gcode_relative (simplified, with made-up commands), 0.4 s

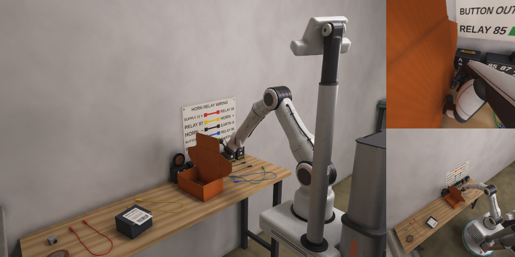R 649 129 34, -27 54 -80, 96 17 -21, 9, tips 24 45 154, 25 89 157, 9 62 105, -14 57 94, -30 56 85. Base. Camera -528 894 761, 83 -48 -28, -51 -86 -5

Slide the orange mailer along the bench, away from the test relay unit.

G91 G1 X-19.5 Y34.7 Z-0.3 A0.0 B0.0 C0.0 S9.5
